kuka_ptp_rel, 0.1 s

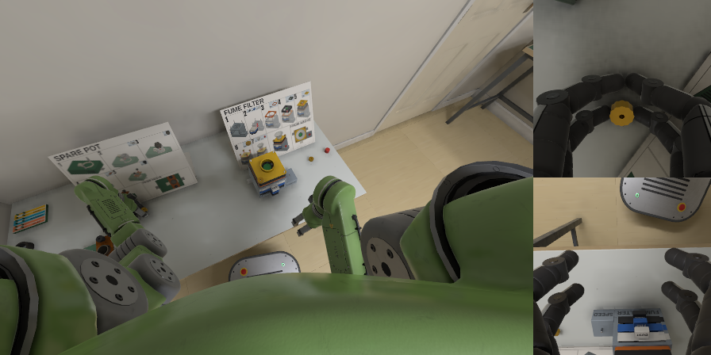R joints -3 -49 32 132 116 153 14, 233 -189 179, 0 0 -100, -26 97 0, 79, tips 18 -48 147, 18 47 146, -18 48 147, -18 -48 147. L joints 40 10 23 54 147 104 -37, 427 490 21, 0 0 -100, 81 59 0, 0, tips 19 10 143, 18 -5 141, -18 -17 146, -18 18 146. Torso joints 810. Base. Camera 94 -9 856, 44 -8 -89, -17 -99 0

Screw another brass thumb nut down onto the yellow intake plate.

R: PTP_REL {A1 -0.06, A2 0.01, A3 0.05, A4 -0.05, A5 -0.05, A6 0.05, A7 0.01}
R: GRIP(79.6)
L: PTP_REL {A1 -0.03, A2 0.21, A3 0.05, A4 -0.08, A5 -0.13, A6 0.27, A7 -0.10}
